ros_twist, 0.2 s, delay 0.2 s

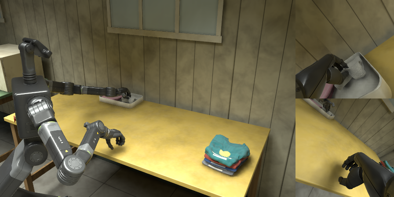R 381 -192 48, 15 8 -98, 89 42 17, 30, tips 15 24 125, 21 69 126, 4 69 125, -12 70 121, -27 72 109. L 705 409 46, 43 27 -86, -72 -46 -51, 0, tips 19 -48 121, 25 -63 127, 4 -58 126, -13 -52 122, -28 -53 109. Base. Camera -31 -1491 905, 40 83 -39, 90 -44 -2

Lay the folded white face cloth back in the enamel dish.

right_twist: {linear: {x: 0.000, y: 0.000, z: 0.000}, angular: {x: 0.00, y: 0.00, z: 0.00}}
right_gripper: {position: 0.030}
right_thumb: {thumb_x: 0.000, thumb_y: 0.000, thumb_z: 0.000}
right_index: {index_x: 0.000, index_y: 0.000, index_z: 0.000}
right_middle: {middle_x: 0.000, middle_y: 0.000, middle_z: 0.000}
right_ring: {ring_x: 0.000, ring_y: 0.000, ring_z: 0.000}
right_little: {little_x: 0.000, little_y: 0.000, little_z: 0.000}
left_twist: {linear: {x: 0.002, y: -0.001, z: -0.001}, angular: {x: 0.00, y: 0.00, z: 0.00}}
left_gripper: {position: 0.000}
left_thumb: {thumb_x: 0.000, thumb_y: 0.000, thumb_z: 0.000}
left_index: {index_x: 0.000, index_y: 0.000, index_z: 0.000}
left_middle: {middle_x: 0.000, middle_y: 0.000, middle_z: 0.000}
left_ring: {ring_x: 0.000, ring_y: 0.000, ring_z: 0.000}
left_little: {little_x: 0.000, little_y: 0.000, little_z: 0.000}
cmd_vel: {linear: {x: 0.000, y: 0.000}, angular: {z: 0.00}}
